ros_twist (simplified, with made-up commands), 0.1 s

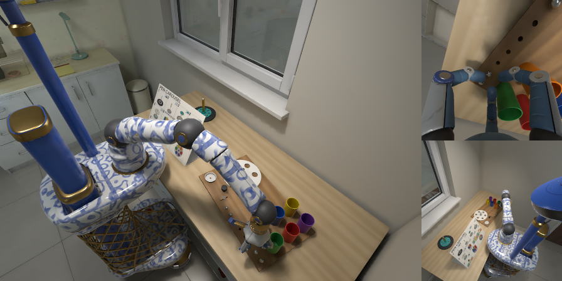R 267 -564 812, 1 1 -100, 100 0 1, 26, tips 0 -21 132, 18 10 132, -18 11 132. Base. Camera -57 -713 1675, 45 56 -70, 78 -62 0

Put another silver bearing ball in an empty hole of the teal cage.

twist: {linear: {x: 0.011, y: -0.045, z: -0.080}, angular: {x: 0.00, y: 0.00, z: 0.00}}
gripper: {position: 0.025}
thumb: {thumb_x: 0.000, thumb_y: 0.000, thumb_z: 0.000}
index: {index_x: 0.000, index_y: 0.000, index_z: 0.000}
middle: {middle_x: 0.000, middle_y: 0.000, middle_z: 0.000}
cmd_vel: {linear: {x: 0.000, y: 0.000}, angular: {z: 0.00}}
